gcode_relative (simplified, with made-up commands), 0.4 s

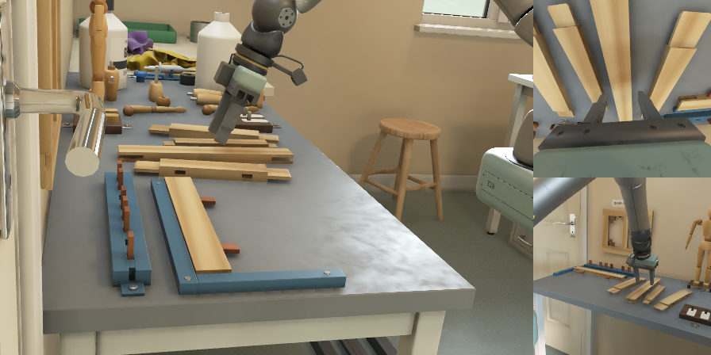R 574 -208 832, 36 0 -93, 2 100 1, 56. Camera 799 856 1121, -27 -91 -32, -96 26 9

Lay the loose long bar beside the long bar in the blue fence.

G91 G1 X2.5 Y-0.9 Z-7.1 A-0.3 B0.1 C0.7 S55.7
